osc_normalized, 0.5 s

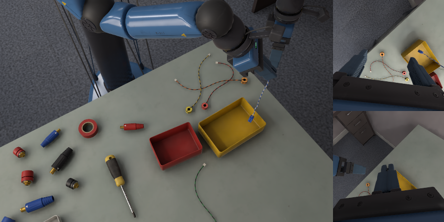R 630 217 296, 40 53 -74, 80 -60 0, 3. L 537 351 197, 12 -1 -99, 63 -77 8, 94. Camera 889 -190 907, -43 20 -88, 50 87 -5

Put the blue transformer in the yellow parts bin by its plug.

[0.014, -0.311, -0.298, -0.029, 0.015, 0.000, 1.00, 0.000, 0.000, 0.000, 0.000, 0.000, 0.000, -1.00]
